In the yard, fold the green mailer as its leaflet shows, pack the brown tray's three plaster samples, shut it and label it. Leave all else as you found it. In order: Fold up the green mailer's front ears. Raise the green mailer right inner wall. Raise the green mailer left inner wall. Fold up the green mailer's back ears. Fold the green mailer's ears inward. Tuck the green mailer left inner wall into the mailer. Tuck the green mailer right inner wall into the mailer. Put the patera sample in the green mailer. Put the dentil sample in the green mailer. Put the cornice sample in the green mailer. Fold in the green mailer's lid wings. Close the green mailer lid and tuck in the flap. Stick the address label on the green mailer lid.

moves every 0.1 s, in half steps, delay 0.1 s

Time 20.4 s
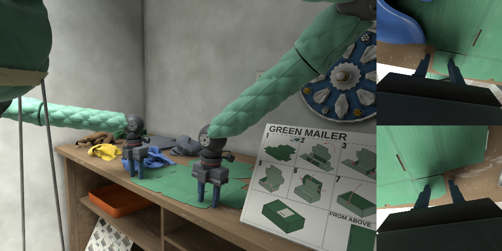C509 R516592445495600504576506435044e584452377 L447592504505600496576493435044e323514483

hold
L499502499
R496502501 L500502497
R491502506 L506502494
R487502510 L512502489
R489498508 L510498487
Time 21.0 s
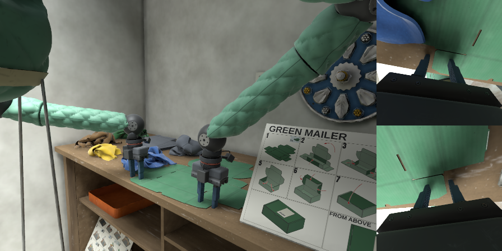C509 R515592446496600504576506435044e584453379 L448592503505600496576494435045e324514483

R491494506 L507494490
R491482503 L503482494
R490468504 L504468493
R487460507 L507462490
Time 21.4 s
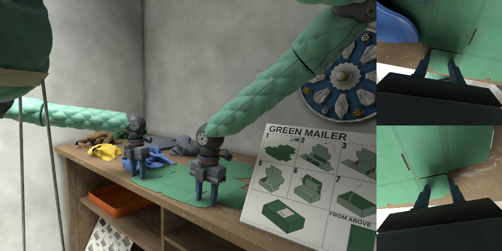C509 R514590447496600504576506435046e584452378 L449590502505600496576494435046e324514484

R484462510 L512462486e508486511
R481464512 L516464482
R477464517 L520466481
R474470519 L523470478
